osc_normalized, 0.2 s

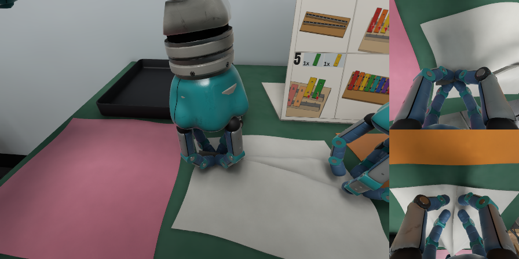R 306 -199 31, 1 16 -99, -67 74 11, 22, tips 0 -18 123, 17 0 123, 0 17 123, -17 0 123. L 322 -13 43, -1 -18 -98, 66 -74 12, 6, tips 0 10 120, 10 0 120, 0 -9 120, -7 0 119. Base. Head 4 40. Camera 161 6 226, 76 5 -64, 7 -100 0

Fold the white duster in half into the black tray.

[0.000, 0.012, 0.003, 0.000, 0.000, 0.000, 0.50, 0.000, -0.026, 0.000, 0.029, 0.000, -0.001, 0.000, 0.029, -0.001, -0.029, 0.000, 0.000, -0.001, 0.000, 0.031, 0.000, 0.000, 0.000, 1.00, 0.000, 0.000, 0.000, 0.000, 0.000, 0.000, 0.000, 0.000, 0.000, 0.000, 0.000, 0.000, 0.000, 0.000, 0.000, 0.000, 0.000]
